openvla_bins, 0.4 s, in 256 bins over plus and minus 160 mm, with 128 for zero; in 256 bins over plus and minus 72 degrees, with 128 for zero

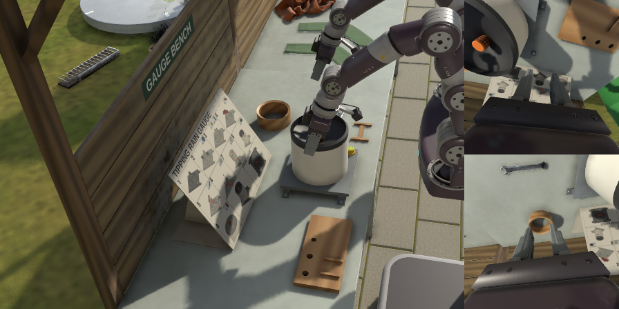R 275 -267 1911, -23 69 69, -25 64 -72, 35. L 216 -25 1617, -18 71 68, -23 64 -73, 36. Base. Camera 1274, -11 -76 -64

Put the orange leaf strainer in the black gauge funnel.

128 128 128 128 128 128 94 127 129 127 128 128 128 99 128 128 128
